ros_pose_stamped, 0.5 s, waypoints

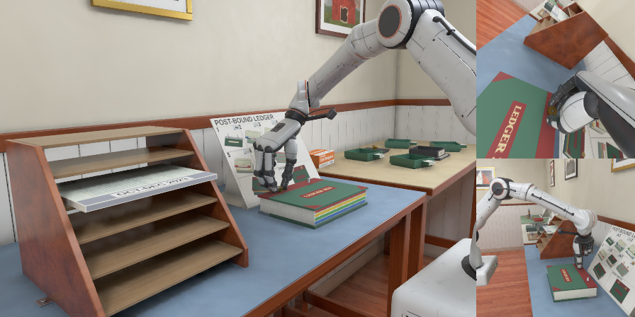R 674 -106 77, 1 0 -100, 18 98 0, 19, tips 21 44 177, 34 85 179, 9 84 178, -14 59 88, -31 58 80. Base. Camera -50 674 351, 74 -65 -18, -66 -75 -2
pose: {position: {x: 0.6738, y: -0.1062, z: 0.0769}, orientation: {x: 0.091, y: 0.996, z: -0.001, w: 0.003}}
gripper: {position: 0.0192}
thumb: {thumb_x: 0.0210, thumb_y: 0.0440, thumb_z: 0.1771}
index: {index_x: 0.0339, index_y: 0.0848, index_z: 0.1789}
middle: {middle_x: 0.0092, middle_y: 0.0840, middle_z: 0.1777}
ring: {ring_x: -0.0141, ring_y: 0.0589, ring_z: 0.0882}
little: {little_x: -0.0310, little_y: 0.0581, little_z: 0.0796}
base: {forward: 0.0000, left: 0.0000, turn_left: 0.000}

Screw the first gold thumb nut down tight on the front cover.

pose: {position: {x: 0.6732, y: -0.1065, z: 0.0765}, orientation: {x: 0.091, y: 0.996, z: -0.002, w: 0.003}}
gripper: {position: 0.0204}
thumb: {thumb_x: 0.0293, thumb_y: 0.0416, thumb_z: 0.1767}
index: {index_x: 0.0283, index_y: 0.0904, index_z: 0.1786}
middle: {middle_x: 0.0005, middle_y: 0.0815, middle_z: 0.1782}
ring: {ring_x: -0.0141, ring_y: 0.0589, ring_z: 0.0883}
little: {little_x: -0.0306, little_y: 0.0581, little_z: 0.0797}
base: {forward: 0.0002, left: 0.0000, turn_left: 0.000}
